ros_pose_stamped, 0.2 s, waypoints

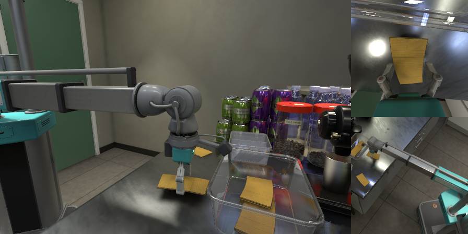R 608 702 24, 0 0 -100, 86 -51 0, 62. Camera 984 578 276, -94 27 -22, 28 96 -1
pose: {position: {x: 0.6084, y: 0.7024, z: 0.0238}, orientation: {x: 0.870, y: 0.493, z: 0.000, w: 0.000}}
gripper: {position: 0.0617}

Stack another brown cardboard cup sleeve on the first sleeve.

pose: {position: {x: 0.5928, y: 0.7103, z: 0.0235}, orientation: {x: 0.877, y: 0.480, z: 0.000, w: 0.000}}
gripper: {position: 0.0519}
